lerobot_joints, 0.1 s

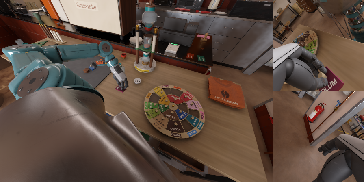R joints -6 49 49 139 56 -108 28, 328 -459 202, 0 0 -100, 94 -34 0, 96, tips 15 -12 123, 21 106 124, 4 106 125. L joints 115 110 -120 117 115 -72 -78, 273 411 93, 0 1 -100, -18 98 1, 7, tips 14 -35 124, 25 -57 125, 6 -58 125. Torso joints 313. Base. Head 52 52. Camera 113 59 522, 39 49 -78, 78 -62 0
{"right_j1.pos": -5.8, "right_j2.pos": 48.9, "right_j3.pos": 49.1, "right_j4.pos": 139.3, "right_j5.pos": 55.6, "right_j6.pos": -108.2, "right_j7.pos": 27.6, "right_grip.pos": 100, "right_thumb_x.pos": 15.0, "right_thumb_y.pos": -12.0, "right_thumb_z.pos": 123.1, "right_index_x.pos": 21.2, "right_index_y.pos": 105.6, "right_index_z.pos": 124.2, "right_middle_x.pos": 4.1, "right_middle_y.pos": 106.3, "right_middle_z.pos": 125.3, "left_j1.pos": 115.4, "left_j2.pos": 109.8, "left_j3.pos": -119.7, "left_j4.pos": 116.9, "left_j5.pos": 115.1, "left_j6.pos": -71.7, "left_j7.pos": -78.4, "left_grip.pos": 7, "left_thumb_x.pos": 14.5, "left_thumb_y.pos": -35.5, "left_thumb_z.pos": 124.2, "left_index_x.pos": 24.5, "left_index_y.pos": -56.8, "left_index_z.pos": 125.0, "left_middle_x.pos": 6.1, "left_middle_y.pos": -57.8, "left_middle_z.pos": 124.9, "t1.pos": 313.3, "forward.pos": 0.0, "left.pos": 0.0, "turn_left.pos": 0.0, "pan.pos": 51.7, "tilt.pos": 51.6}

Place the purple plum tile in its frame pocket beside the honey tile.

{"right_j1.pos": -5.8, "right_j2.pos": 48.9, "right_j3.pos": 49.1, "right_j4.pos": 139.2, "right_j5.pos": 55.5, "right_j6.pos": -108.1, "right_j7.pos": 27.5, "right_grip.pos": 100, "right_thumb_x.pos": 15.0, "right_thumb_y.pos": -12.0, "right_thumb_z.pos": 123.1, "right_index_x.pos": 21.2, "right_index_y.pos": 105.6, "right_index_z.pos": 124.3, "right_middle_x.pos": 4.0, "right_middle_y.pos": 106.3, "right_middle_z.pos": 125.3, "left_j1.pos": 115.4, "left_j2.pos": 90.5, "left_j3.pos": -124.5, "left_j4.pos": 112.1, "left_j5.pos": 121.6, "left_j6.pos": -66.5, "left_j7.pos": -83.5, "left_grip.pos": 0, "left_thumb_x.pos": 15.7, "left_thumb_y.pos": -41.7, "left_thumb_z.pos": 122.6, "left_index_x.pos": 23.6, "left_index_y.pos": -53.0, "left_index_z.pos": 123.6, "left_middle_x.pos": 6.0, "left_middle_y.pos": -55.0, "left_middle_z.pos": 123.8, "t1.pos": 313.3, "forward.pos": 0.0, "left.pos": 0.0, "turn_left.pos": 0.0, "pan.pos": 51.7, "tilt.pos": 51.6}
